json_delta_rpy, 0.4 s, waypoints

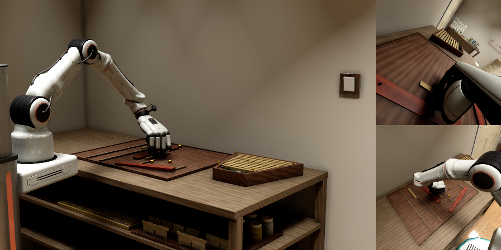R 680 -165 834, 0 0 -100, -24 -97 0, 5, tips 24 47 154, 25 86 156, 9 62 106, -14 57 94, -30 55 85. Base. Camera -1377 -1425 1414, 87 47 -18, 47 -88 0

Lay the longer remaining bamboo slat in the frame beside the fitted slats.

{"arm": {"position": {"x": 0.2, "y": 0.1, "z": 0.4}, "grip": 0.00, "thumb": {"thumb_x": 0.0, "thumb_y": 5.0, "thumb_z": 0.0}, "index": {"index_x": 0.0, "index_y": -5.0, "index_z": 0.0}, "middle": {"middle_x": 0.1, "middle_y": 0.5, "middle_z": 0.0}, "ring": {"ring_x": 0.0, "ring_y": 0.0, "ring_z": 0.1}, "little": {"little_x": 0.9, "little_y": 0.4, "little_z": -0.3}}}
